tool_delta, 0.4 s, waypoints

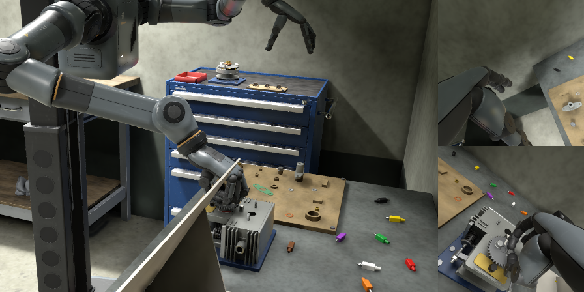R 30 435 909, 5 100 1, 95 -4 -30, 0, tips 17 36 107, 25 57 109, 6 44 66, -13 41 58. L 211 159 1391, 0 100 0, -100 0 9, 96, tips 17 13 122, 29 -106 123, 6 -107 125, -18 -107 121. Base. Camera 522, 1 32 95, 100 -4 0

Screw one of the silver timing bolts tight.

R499499501497496596500t502505497i499494497m500500497r500500500 L499500500 B500500500
